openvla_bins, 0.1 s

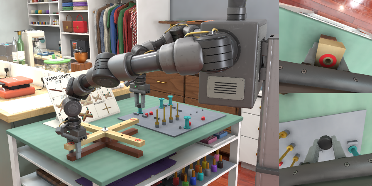R 3 66 1820, 1 97 24, -76 -15 63, 31. L -272 256 1404, 1 97 24, -77 -14 62, 36. Base. Camera 600, -1 -97 -24

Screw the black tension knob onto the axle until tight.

118 130 111 128 118 126 1 128 128 128 128 128 128 60 128 128 128
